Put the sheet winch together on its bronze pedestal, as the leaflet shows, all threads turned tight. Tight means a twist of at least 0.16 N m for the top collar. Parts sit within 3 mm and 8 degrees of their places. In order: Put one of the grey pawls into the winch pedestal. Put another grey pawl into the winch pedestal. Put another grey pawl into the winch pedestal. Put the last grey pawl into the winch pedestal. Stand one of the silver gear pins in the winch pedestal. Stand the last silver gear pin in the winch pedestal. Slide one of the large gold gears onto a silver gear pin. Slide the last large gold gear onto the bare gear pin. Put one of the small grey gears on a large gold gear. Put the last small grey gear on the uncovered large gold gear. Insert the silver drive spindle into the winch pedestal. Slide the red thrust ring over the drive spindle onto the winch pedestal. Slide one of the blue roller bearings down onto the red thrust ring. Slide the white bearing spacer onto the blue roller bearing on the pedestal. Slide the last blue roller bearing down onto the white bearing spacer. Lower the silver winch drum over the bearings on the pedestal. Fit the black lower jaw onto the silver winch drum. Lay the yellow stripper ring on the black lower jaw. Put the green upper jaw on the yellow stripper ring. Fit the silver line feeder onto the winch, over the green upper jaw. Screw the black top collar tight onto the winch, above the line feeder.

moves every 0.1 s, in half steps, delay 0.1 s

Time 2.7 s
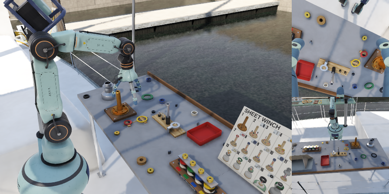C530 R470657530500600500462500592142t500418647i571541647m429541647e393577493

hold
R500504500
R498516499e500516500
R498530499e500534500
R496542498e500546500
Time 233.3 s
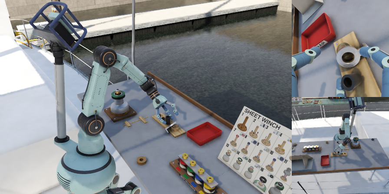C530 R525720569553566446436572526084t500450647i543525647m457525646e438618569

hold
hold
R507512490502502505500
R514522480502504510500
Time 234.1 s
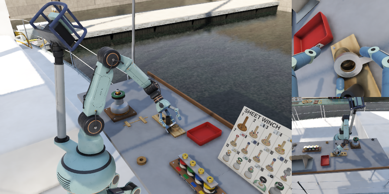C530 R528726564549568446433569526084t500450647i543525647m457525646e443620570

R500500500
R500500500500500500500
Rt500506500i495497500m505497500
Rt500512500i490494500m511494500
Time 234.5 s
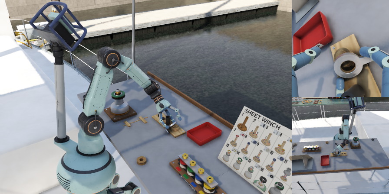C530 R528726564549568446433569526084t500450647i543525647m457525646e443620570

Rt500512500i490494500
Rt500512500i490494500m510494500
Rt500512500i500500499m503498500
Rt500512500i501501500m500501500
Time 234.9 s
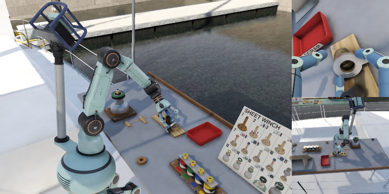C530 R528726564549568446433569526060t500465647i535519647m465519647e443620570

Rt500512500
Rt500502498i490495498m509496498
Rt500507495i479489494m520489494
Rt500514492i470483488m529483488
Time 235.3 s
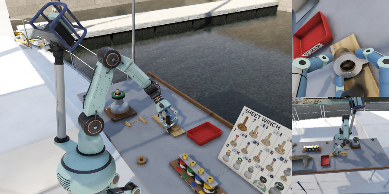C530 R528726564549568446433569526053t500477646i535520647m465519647e443620570

Rt500515492i468484486m532484486
Rt500512494m532488486
Rt500511495
hold
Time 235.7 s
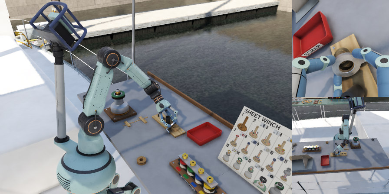C530 R528726564549568446433569526044t500481642i533515646m467513646e443620570

hold
R499492502i468488486m532491486
R499482502
R497472501t500509496m533491487
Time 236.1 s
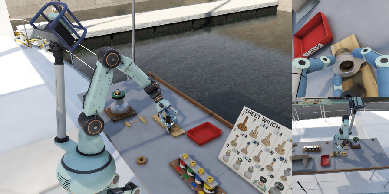C530 R528725564549568446433569526044t500482642i533515646m467513646e443620570

R497466501
R499466502
R500472500m533492487
R500486500i468489486
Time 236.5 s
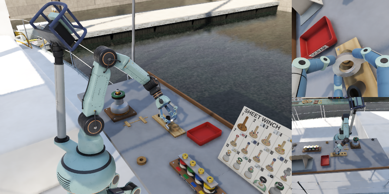C530 R528718564549568446433569526044t500481642i533515646m467513646e439618568

R500494500i467489486
Rm533492486
hold
R500500500501500503500
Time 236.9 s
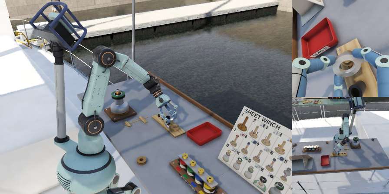C530 R528717564549568446433569526044t500482642i533515646m467513646e438618567

R502502496508500511500
R506504492518500519500m534492486
R510506487525500527500t500508496i466490485
R513506486530500534500
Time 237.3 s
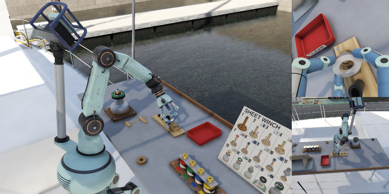C530 R529718563541578453426559532044t500482642i533515646m467514646e438617566

R515506487533500538500i467490486
R515506487534500536500t500508497
R513508486536500537500
R513508486534498536500t500507497i466491486
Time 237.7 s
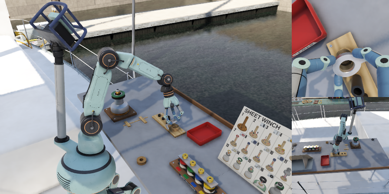C530 R531720560518595474415528544044t500482642i533515646m467514646e443619563

R515510487532498535500
R514508489531498532500
R511506492526498525500
R506504492516500518500
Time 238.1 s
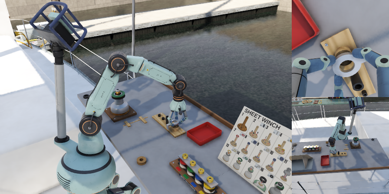C530 R534722558493600499411494546044t500482643i533515646m467514646e456624560

R502502496507500510500
Rm534493486
hold
R500500500i466492486
Rt500506497
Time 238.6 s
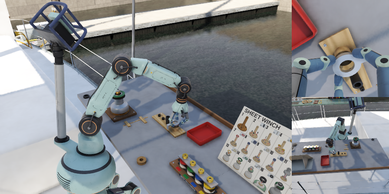C530 R534723558487599504412487545044t500482643i533515646m467514646e461627558

hold
R500496500
R497476501
R491454505
R475438515502498501500i465492485
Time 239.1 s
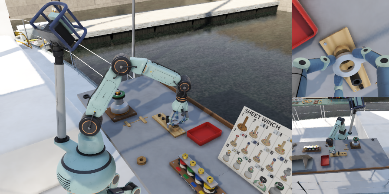C530 R534720558487599503412487545044t500481643i533515646m467514646e460626558

R460428528
R445428538500496500500
R436432543t500505498i465493485
R431438547499496502500
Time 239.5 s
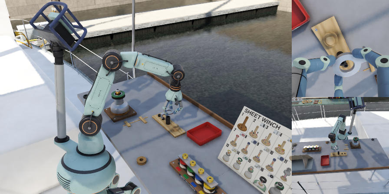C530 R524705565488599504411487543044t500481643i533515646m467514646e449620559

R429442548499494502500
R427448552501494503500
R424456553501496503500
R422462554501496503500
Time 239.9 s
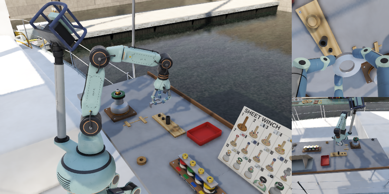C530 R508692576487599503409487540045t500481643i533515646m467514646e433615560

R418466557502494501500m534494486
R416476558502494501500
R415484560499494502500
R417492559499494502500
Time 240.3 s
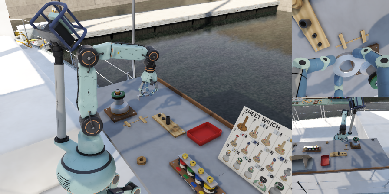C530 R490686588488599502408488536045t500481643i533515646m467514646e418612557

R415496560501494503500t500504498
R416500558501494503500
R415504560501494503500
R419508559501494503500i464493485
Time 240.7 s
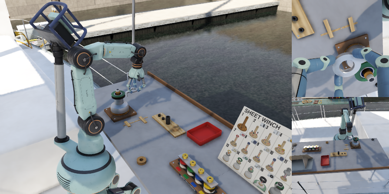C530 R472686601487599501406488532045t500481643i533515646m467514646e411611550

R419510559
R424514555501496503500i464494485m535494486
R431516549502494501500t500504499
R449514538
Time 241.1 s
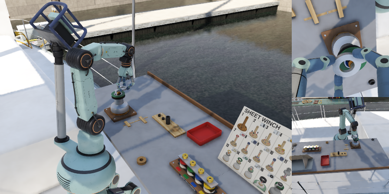C530 R454688614487599500405488528045t500481643i533515646m467514646e412611544

R467512524503498504500
R483508512
hold
hold
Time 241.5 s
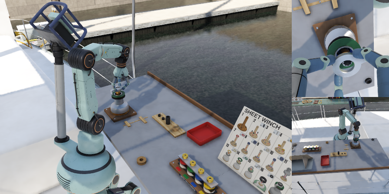C530 R448691618486599501405487527045t500481643i533515646m467514646e414611543

Rm535495486
hold
Rt500503499
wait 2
R500506496498512499500
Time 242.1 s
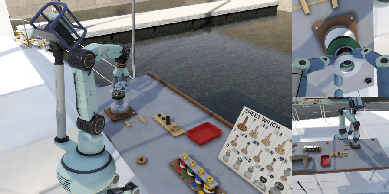C530 R448691618486599501405486527045t500481643i533515646m467514646e414611543

R498512490498524499500
R496514489498524499500
R496512494500518500500
R497512501500512500500
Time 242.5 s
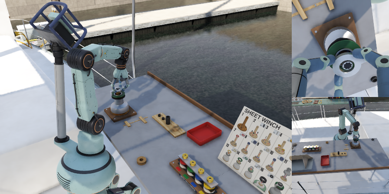C530 R448692617487599502408487537045t500481643i533515646m467514646e413611542

R497510505
R498512504
R500512500t500503499
R501514498m536496486
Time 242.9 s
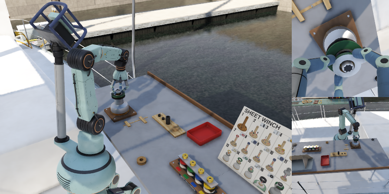C530 R447695617487599502411488544045t500481643i533515646m467514646e413611542

R500514500
R500508500t500502499i464494485
hold
hold
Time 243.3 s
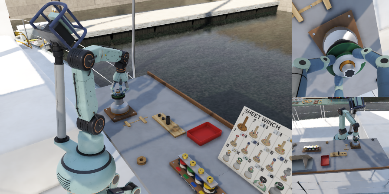C530 R447698617487599502411488544045t500481643i533515646m467514646e414611543

R500502500i472492489m528492490
Rt500501500i490498498m510498498
Rt500499500i501501500m499501500
Rt500497500i502502500m497502500
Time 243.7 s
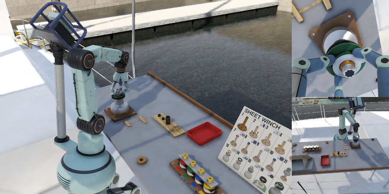C530 R447698617487599503411488543045t500481643i534515646m467514646e414611542

Rt500494501i503502500m496503500
Rt500474503i511509500m487510500
Rt500468503i510509500m487512500
Rt500466502i504505500m494508500
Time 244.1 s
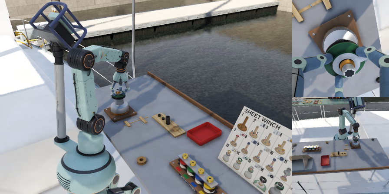C530 R447698617487599503411488543066t500470644i542521647m458521646e414611542

Rt500483501i497500500m503501500
Rt500501501i496499500
Rt500508501
hold
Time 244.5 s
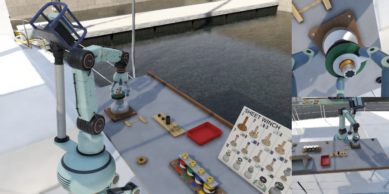C530 R447698617487599502411487544085t500446646i542524647m457525646e414611543

Rt500504500
Rm501499500
Rt500501500
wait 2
R510486498t500503500i496498500m504498500
